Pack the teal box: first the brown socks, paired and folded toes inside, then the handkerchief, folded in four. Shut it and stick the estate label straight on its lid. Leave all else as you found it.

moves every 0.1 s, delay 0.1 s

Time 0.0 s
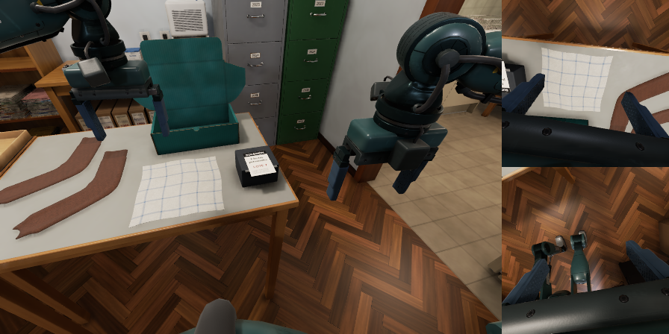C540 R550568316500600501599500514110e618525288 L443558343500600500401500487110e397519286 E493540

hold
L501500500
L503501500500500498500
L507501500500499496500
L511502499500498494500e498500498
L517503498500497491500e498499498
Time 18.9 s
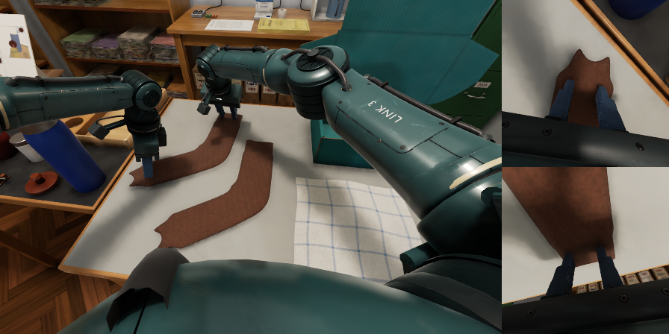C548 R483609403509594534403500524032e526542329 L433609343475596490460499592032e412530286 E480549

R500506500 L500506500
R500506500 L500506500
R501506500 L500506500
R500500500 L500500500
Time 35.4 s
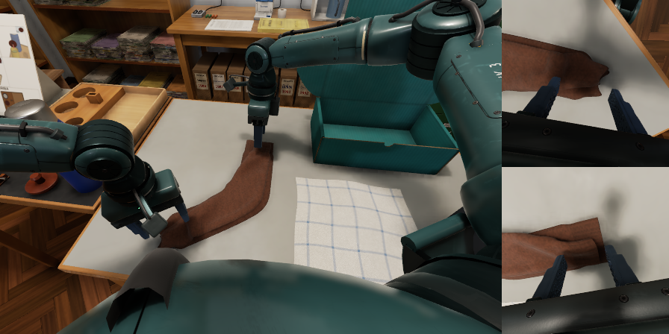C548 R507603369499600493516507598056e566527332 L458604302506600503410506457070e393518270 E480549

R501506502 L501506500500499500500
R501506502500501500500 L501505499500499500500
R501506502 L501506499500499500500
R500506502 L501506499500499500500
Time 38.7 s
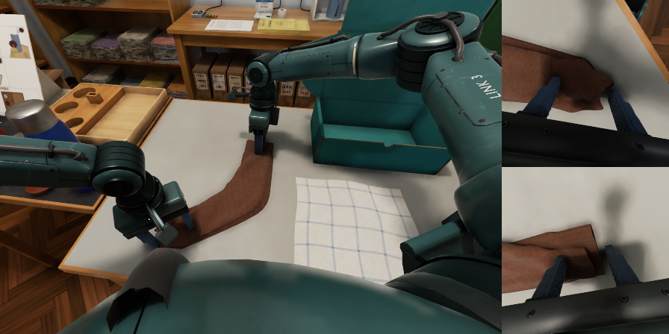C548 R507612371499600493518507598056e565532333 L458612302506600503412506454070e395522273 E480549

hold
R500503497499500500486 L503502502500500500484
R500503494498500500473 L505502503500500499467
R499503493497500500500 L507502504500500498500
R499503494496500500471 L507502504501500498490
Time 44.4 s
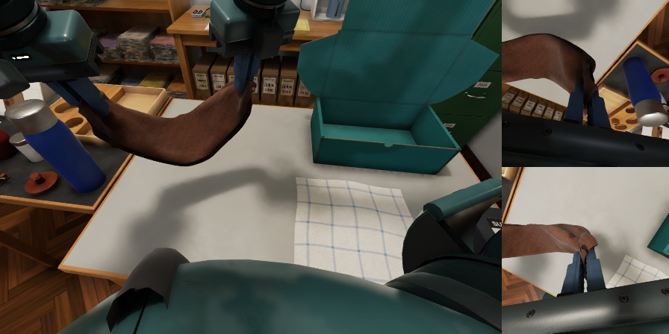C548 R496549342480595524584503555006e581498317 L442549322499595531401504486007e388501253 E480549

R500499500 L500499500500501500500e501495498
R500493500e500493500 L500494500e501490498
R500485500e500485500 L500485500e500484499
R500479500e500479500 L500479500e500480500
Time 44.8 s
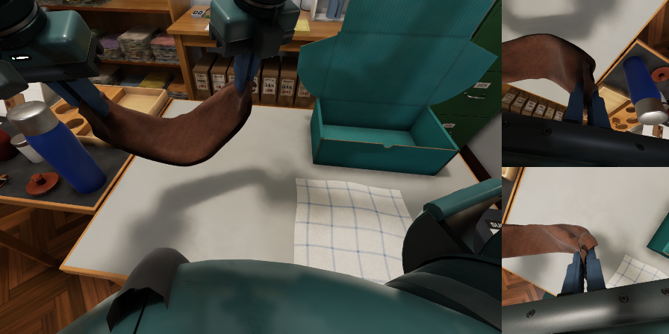C548 R496549342480595524584503555006e581499317 L442549322499595531401504487007e388501253 E480549

R500478500e500477500 L500478500e500478500
R500482500e500480500 L500482500e500481500
R500490500e500488500 L500489500e500489500
hold
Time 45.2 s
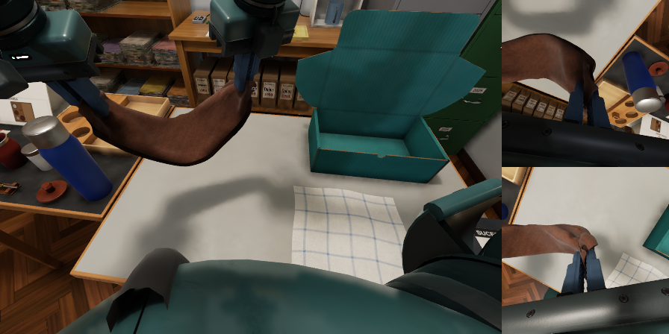C548 R496549342480595524584503555006e581498317 L442549322499595531401504487007e388501253 E480549

R500500500 L500500500
hold
hold
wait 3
B499498498
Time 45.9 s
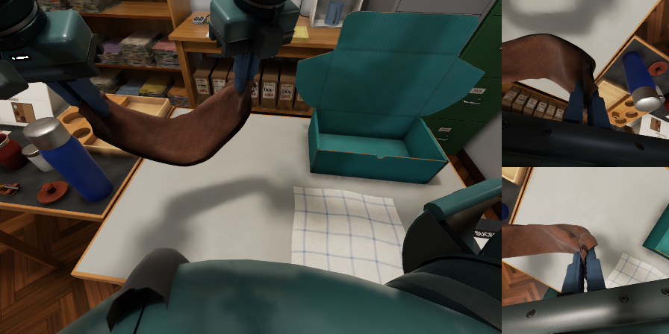C548 R496549342480595524584503555006e581498317 L442549322499595531401504487007e388500253 E480549

B498494493
B496489486
B495484480
B493479474
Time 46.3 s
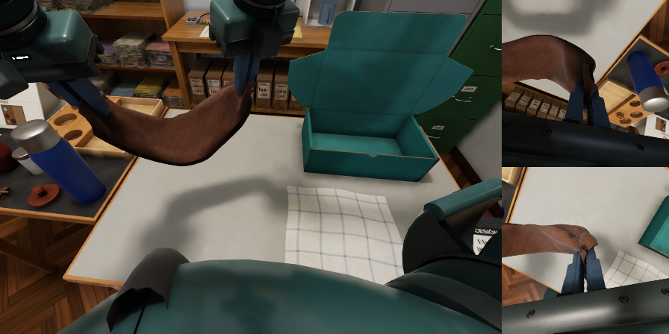C548 R496549342481595524584503555006e579498317 L442549322500595531401504487007e387500252 E480549

B491474468
B489470463
B487467460
B486465457
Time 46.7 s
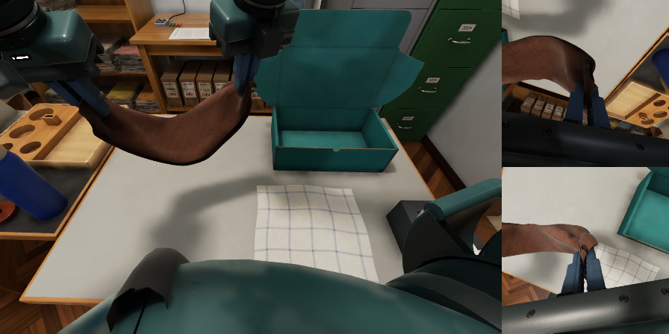C548 R496549342480595524584503555006e581498317 L442549322500595531401504487007e388500253 E480549

B486464454
B486463452
B486462452
B485462453
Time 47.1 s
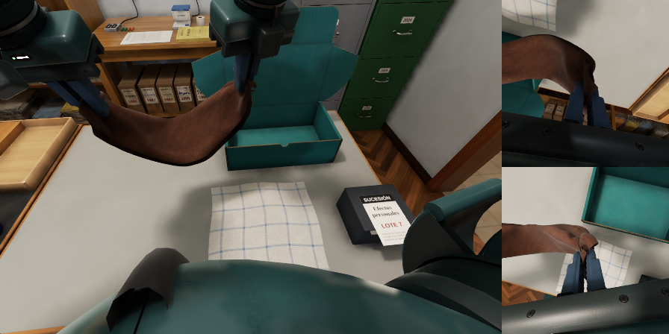C548 R496549342480595524584503555006e577498318 L442549322499595531401504487007e386500251 E480549

B486464455
B487466458
B488469461
B489472465
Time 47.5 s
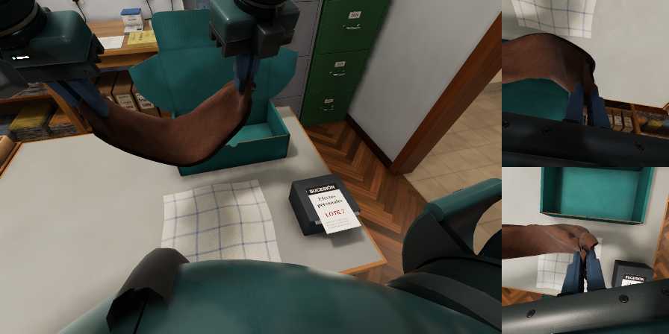C548 R496549342480595524584504555006e581498317 L442549322499595531401504487007e388500253 E480549

B491476470
B493481475
B495486481
B497491488
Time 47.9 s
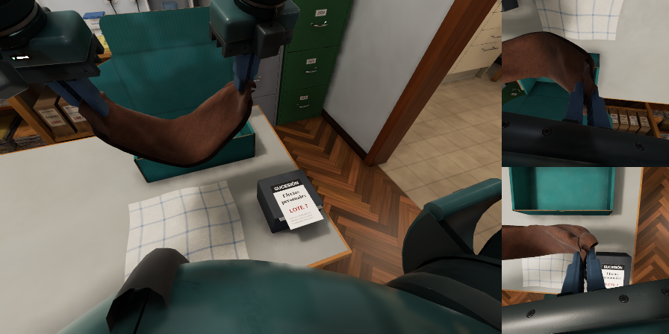C548 R496549342480595524584504555006e579498317 L442549322499595531401504486007e387500252 E480549

B499495495
hold
hold
hold
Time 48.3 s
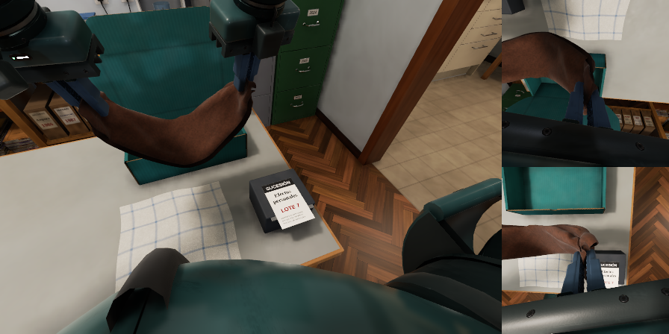C548 R496549342480595524584503555006e581498317 L442549322499595531401504487007e388500253 E480549

hold
hold
hold
hold
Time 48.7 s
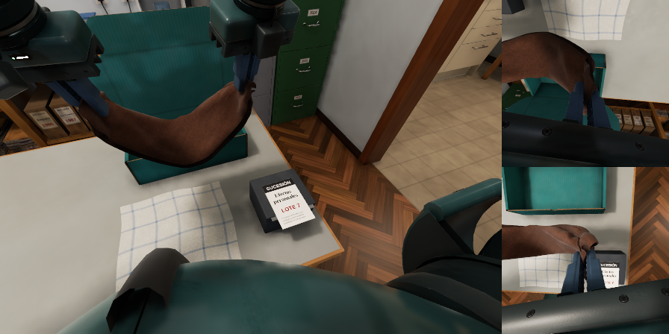C548 R496549342480595524584503555006e580498317 L442549322499595531401504487007e388500253 E480549

hold
E507500
E527500
E553500
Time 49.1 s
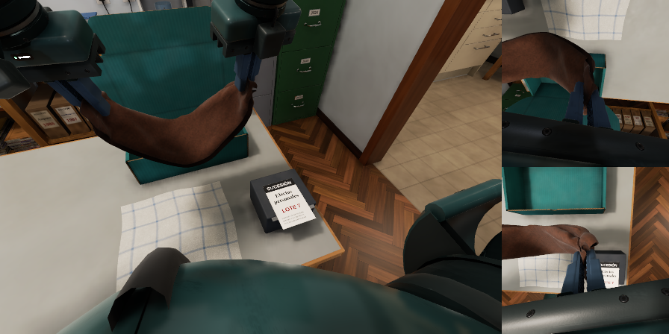C548 R498549342481595524584503554006e582498316 L443549323500595531401504488007e388500254 E481549

E568500
E562500
hold
hold
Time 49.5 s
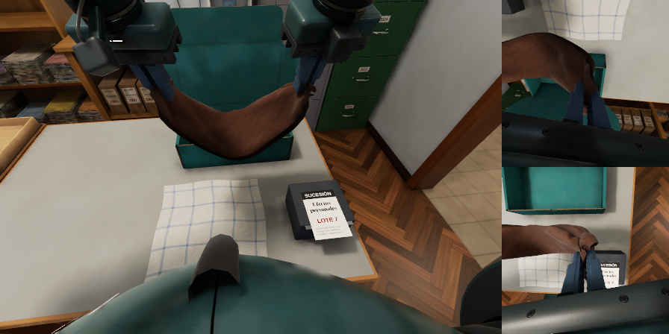C548 R525549340487595528595503532006e600498293 L467549334508595530401504512007e397500281 E495549

hold
hold
hold
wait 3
R509501517501500500500 L511503518501500500500
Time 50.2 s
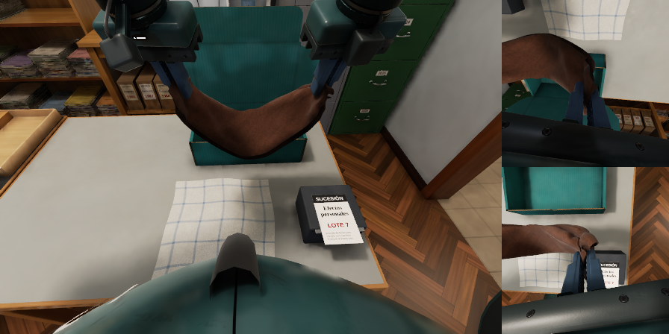C548 R529549339488595529596503528006e602498289 L472549335509595530401504516007e399500285 E497549

R517503534502500500500 L522506536502500500500
R522505544503501501500 L528509546503501501500
R519505545503501501500e499509507 L526509546503501501500e535505523
R512503545504500501500e493507510 L520508546504500500500e533507520
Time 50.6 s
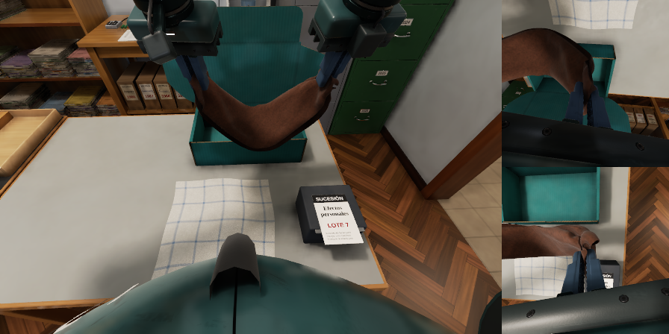C548 R535550350488594531596503527006e603501291 L479552347508594532401503517007e408501292 E497549

R505504547504499502500e488507515 L513509548504500500500e529510518
R499506548504499503500e484509518 L506511550504500500500e525513516
R494509546504499503500e481511520 L502513548504500500500
R493517535503499503500e485513517 L500520537
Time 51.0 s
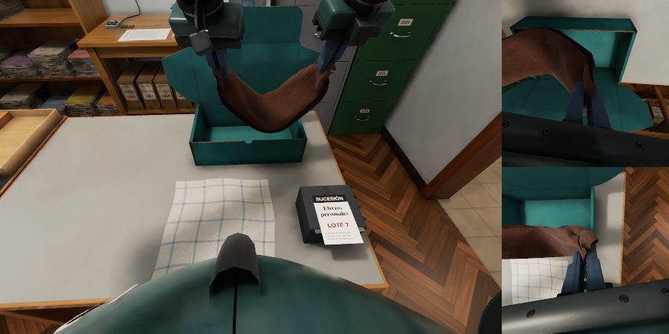C548 R538552369485593535596504528006e598504297 L485556366508593536401502517007e421505300 E497549

R494526523502499503500e492514512 L499528524502500500500
R496534512501500503500 L500536512
R497538506501500502500 L501541506
R498540503500499502500 L501543503
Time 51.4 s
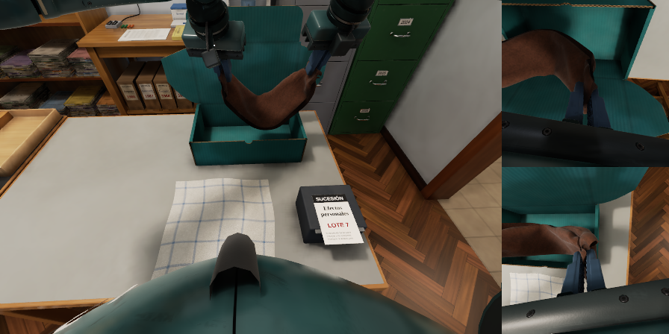C548 R536564380481591537595508529006e594512303 L485568378508592538401501517007e426515306 E497549

R498540503500499502500 L500542503
R497537505500499503500e500517505 L500539506501501500500e502517505
R497533507501498504500e499516505 L499537509e505517505
R497526512502496504500 L499531512502502501500
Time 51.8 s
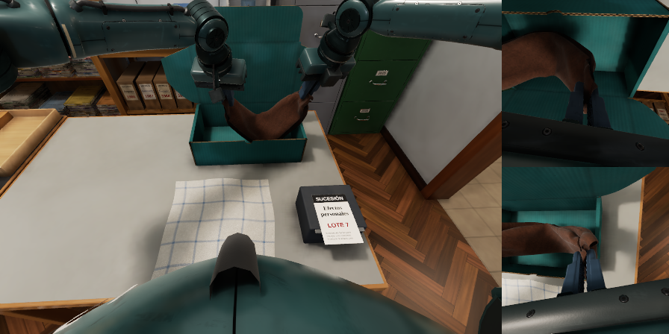C548 R535578382478590537595510531006e595518305 L485584379508592539402501517007e426521307 E497549

R497522515502495505500 L498528515502503501500
R495518516502495505500 L498524517502503501500
R495516516502495505500 L498524516502503501500
R495514515502496505500 L498523515502502501500
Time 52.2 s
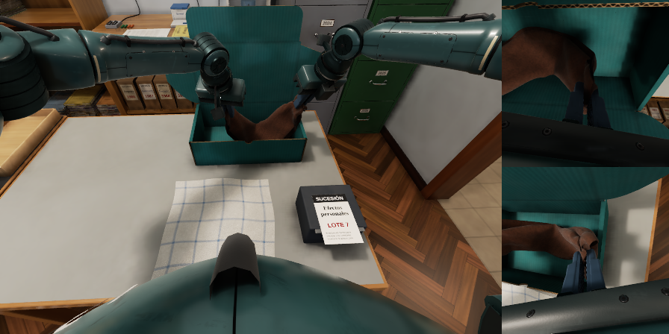C548 R534588387471588538592515537006e593526308 L484596385508591541402500520007e429529309 E497549

R495512515502496506500 L497522515502501501500
R495511514502496506500 L498521514502501501500
R496510513502497505500 L500519513502501500500
R497507508 L509506509500501497500
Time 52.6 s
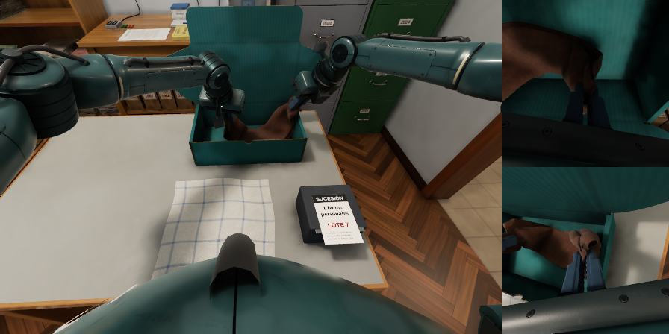C548 R532593394462584538588521543006e591533310 L483605391508590543403498523007e434536311 E497549

R499503503501499501500 L520492504498500494500
R500499500 L528488500498498493500e516497500
L530493498498497493500e519499501
R500500500 L530500498499497493500e518502500
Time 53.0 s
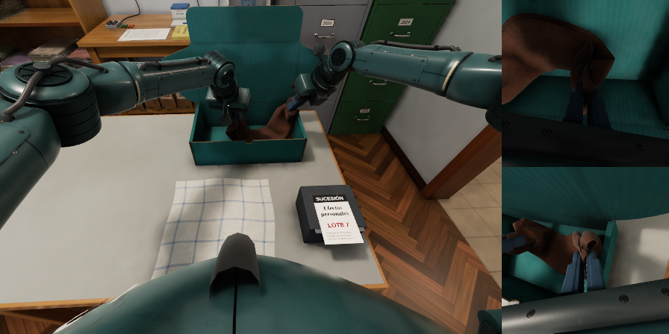C548 R531595396459583538587522545006e590536311 L490605394514590541403505522007e440539311 E497549

L529506497499498493500
L527511497500499494500
L525514497500499495500
L521516497500499495500
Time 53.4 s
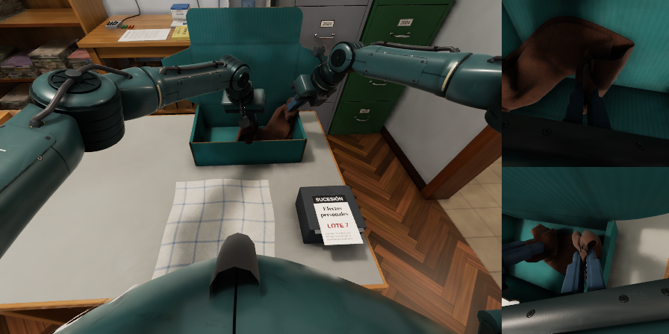C548 R531596396459583538587522545006e590536311 L503608392521589541403515519007e449544311 E497549

L517517498500500495500
L513517498500500496500
L512516497500501497500
L508510499500500498500
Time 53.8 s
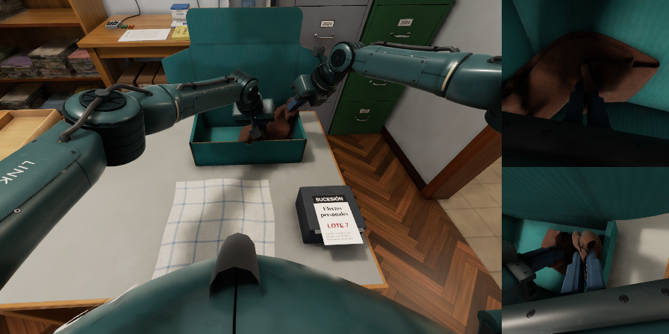C548 R531596396459583538587522545006e590536311 L510615391526588541404521518007e453549310 E497549

hold
hold
hold
hold
hold
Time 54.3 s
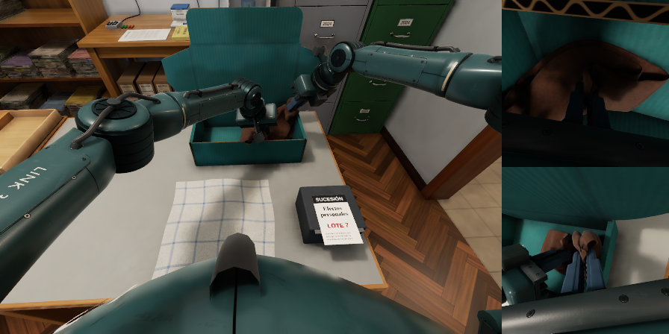C548 R531596396459583538587522545006e589536311 L511617391527587541404522518007e455550309 E497549

hold
L499500500
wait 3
L500500500500500500517
R499500501499500501500 L501497500
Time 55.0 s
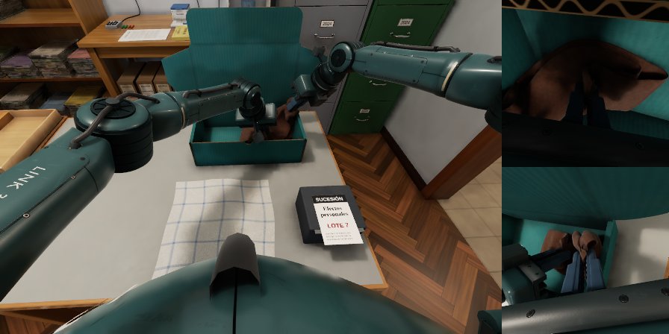C548 R531596396459583538587522545006e589536311 L511617391527587541404522518007e454550309 E497549

L503487499
R500500500 L503477499500501500506
L495471496500502500500
L485470492500503501500e471475506
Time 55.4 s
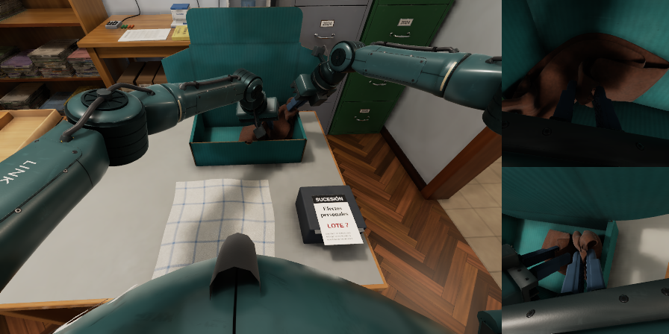C548 R531596396459583538586523545006e589537311 L511609390528587540404522519026e451545310 E497549

L471470489501504502500
R498499500500501499500 L463470486501505502504
R489497498499503494500 L458471484501506502500
R479495495498505488500 L457472482502506503500e450473490
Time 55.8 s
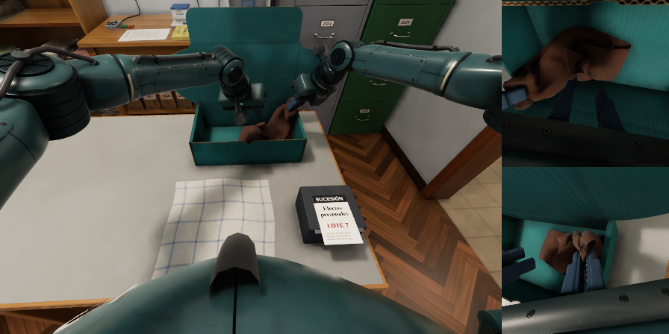C548 R531595396460583538587522544006e589536311 L500598386528587540405519525030e436536311 E497549

R474496494499506486500e469475509 L457477478502507505500
R475500493499506487500e468481508 L457481473502507506500
R475505492500506489500e469487507 L458486469501508507500
R475509491500506490500 L458489467501508508503
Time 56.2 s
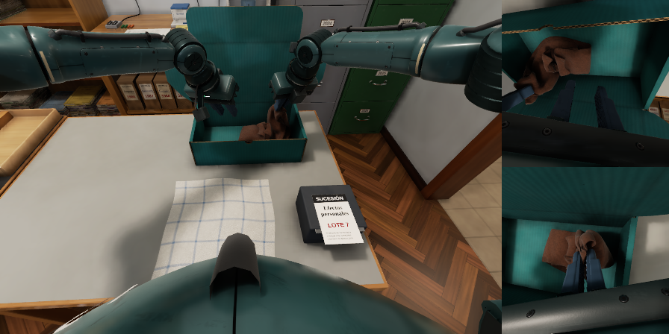C548 R520594393479590539593507536006e578528314 L482588376526588541407511534030e416526305 E497549

R475511491501506491500 L458490465502509508500
R476513492501505491500 L459491465502509508504
R477516492501505492500 L463493466501510508500
R478517491500504492500 L470496468500511508500
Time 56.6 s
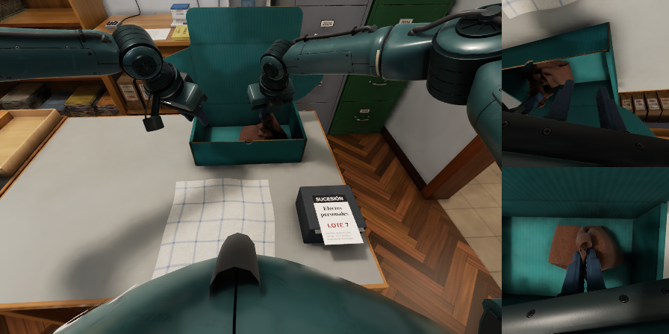C548 R510599390493591541595494529006e565526316 L466584362521589541411500546034e398521295 E497549

R480518492500504493500 L479501471498513508500
R482518493500503494500 L487505473497515507500
R485518494500503495500 L493509475496516507500e493499492
R487517495501502496500e477509498 L497511476496516507500e495499495
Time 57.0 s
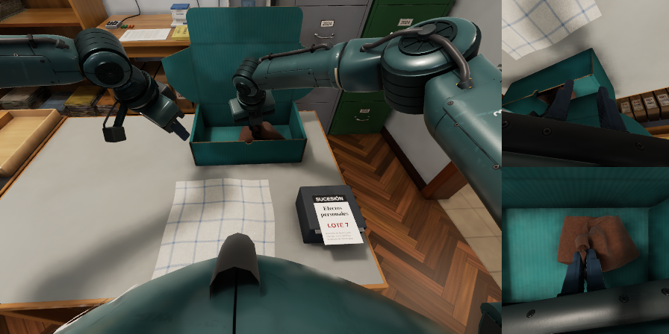C548 R502607386504591540596485524006e552530317 L458585350519592535422493562034e389520286 E497549

R487518495501502497500 L499511476495516507500e498500498
R488516496500502497514 L500511476495516506500e499501499
R493510497 L499512476495516506500
R496501499 L499512476495517507500
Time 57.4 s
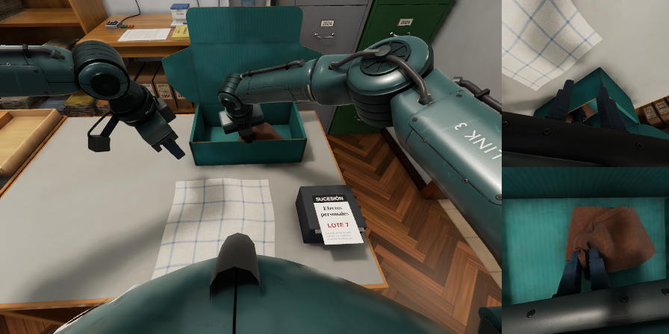C548 R496614384510591540596480521017e543534316 L457589340517595524439491579034e388520285 E497549

R491495499500500501500 L499511476495517507500
R482490497500499502503 L499511476495516507500
R482483496500497502500 L498511477495516506500
R487474495500496502506 L499511476495516506500
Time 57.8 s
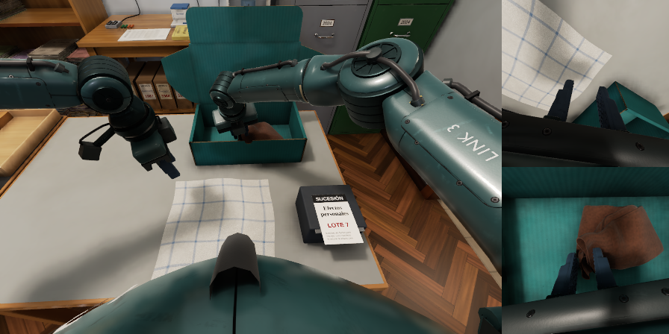C548 R491610383508591541596482523023e540534316 L457594328512598513464492593034e388521285 E497549

R495463494500494502500 L499510476495516506500
R500456492499492502505 L499511476495516507500e504497504
R504455490499491502500 L498512478495516507500
R506461485498490501500 L499514480495515506500
